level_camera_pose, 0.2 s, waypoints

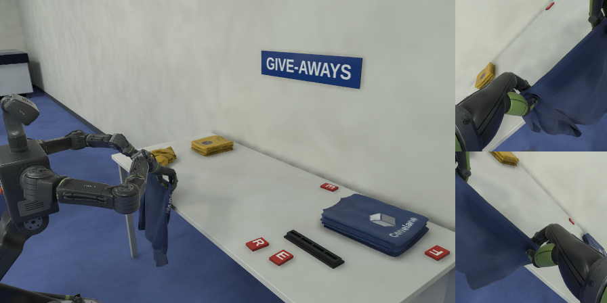R -301 727 1560, 7 99 7, 71 -10 70, 0, tips 19 48 120, 21 64 127, 3 60 125, -13 54 122, -28 54 109. L -436 730 1748, 9 100 2, -91 9 -41, 1, tips 20 -46 121, 22 -64 127, 5 -60 126, -13 -53 122, -27 -54 109. Base. Camera 828, -1 34 94, 100 3 0
R425682640507599507571490570000t500500500i500500500m500500500r500500500l500500500 L391682687509600502409509459001t500500500i500500500m500500500r500500500l500500500 B500500500

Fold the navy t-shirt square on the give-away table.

R425682640507600507571490570000t502531480i499468486m501486493r500499499 L391682687508600502409509459000t502466478i498530487m500514493 B536500499
